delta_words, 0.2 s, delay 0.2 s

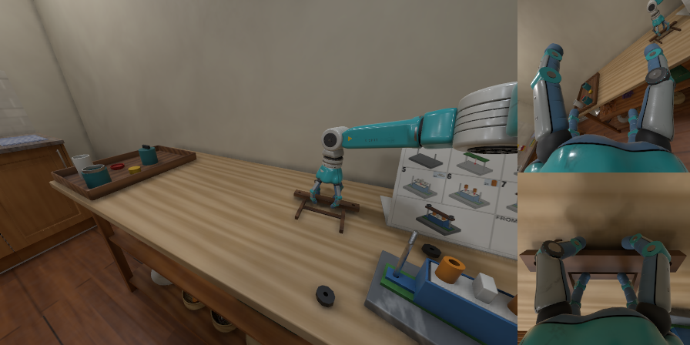R 234 333 517, -1 100 0, 30 0 -95, 68, tips 0 -41 123, 41 0 123, 0 40 123, -41 0 123. L -412 -29 -30, 38 7 92, 93 -5 -38, 126, tips 0 73 123, 73 0 123, 0 -73 123, -73 0 123. Base. Head -31 24. Camera 360, 0 41 91, 100 0 0

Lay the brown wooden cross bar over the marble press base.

R down 3 open 1t500500500i501500500m500500500r500500500 B500500500
